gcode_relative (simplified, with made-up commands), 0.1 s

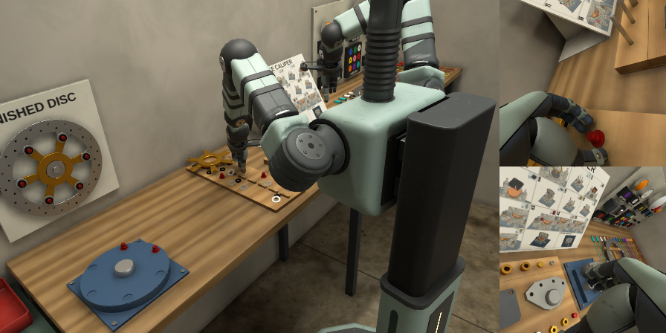R 454 -302 1068, 0 1 -100, 62 -79 -1, 81, tips 13 -10 103, 18 89 104, 3 90 105, -11 90 102. L 541 23 880, -1 0 -100, -87 50 1, 30, tips 13 -18 104, 20 -60 105, 5 -61 105, -8 -34 55. Base. Camera -392 672 1511, 71 -51 -49, -62 -78 -8

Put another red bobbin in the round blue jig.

T2 G91 G1 X0.0 Y0.0 Z0.0 A0.0 B0.0 C0.0 S22.6
T2 M100 (thumb) 0.0 -3.0 0.0
T2 M100 (index) 0.0 3.0 0.0
T2 M100 (middle) 0.0 3.0 0.0
